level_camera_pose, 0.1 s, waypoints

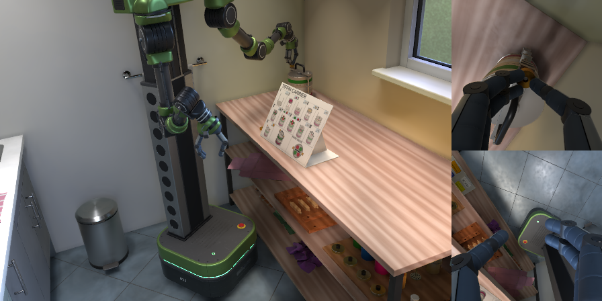R -123 750 1456, -1 100 0, -100 -1 2, 48, tips 0 -33 146, 12 32 146, -12 32 147. L 350 772 2663, 1 100 0, 73 0 69, 7, tips 0 13 146, 12 -11 146, -12 -11 146. Base. Camera 1762, -4 45 89, 100 9 0
R469688614499600500400499502048t500500500i500500500m500500500 L588693916501600500573500569007t500500500i500500500m500500500 B500500500

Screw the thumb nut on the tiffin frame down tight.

R469688614500600500400500502049m500501500 L587695915500600499600500497008t500501500i500499502m500498502
